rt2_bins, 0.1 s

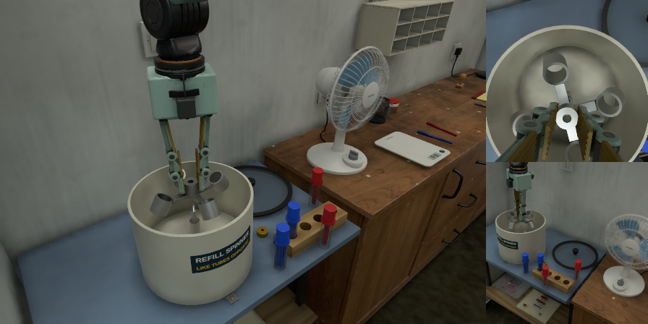R 802 140 247, 0 1 -100, -39 -92 -1, 29. Camera 263 418 658, 67 -53 -52, -62 -79 0

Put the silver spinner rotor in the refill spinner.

0 128 128 125 128 128 128 255
